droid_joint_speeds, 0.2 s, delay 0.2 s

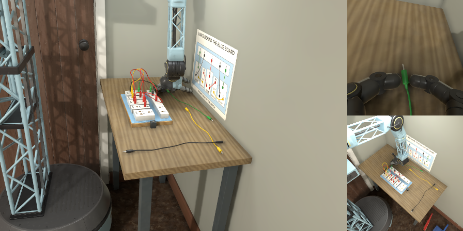R joints -1 92 -7 86 -84 -52 82, 633 148 10, 7 71 -70, 99 3 14, 13, tips 0 -19 157, 30 125 157, 0 17 160, -30 125 157. Torso joints 903. Camera 265 -1342 616, 24 86 -44, 97 -23 8

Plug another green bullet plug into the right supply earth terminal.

[0.00, 0.00, 0.00, 0.00, 0.00, 0.00, 0.00, 0.97, 0.000, 0.024, 0.000, 0.000, 0.000, 0.000, 0.000, -0.025, 0.000, 0.000, 0.000, 0.000, 0.000]
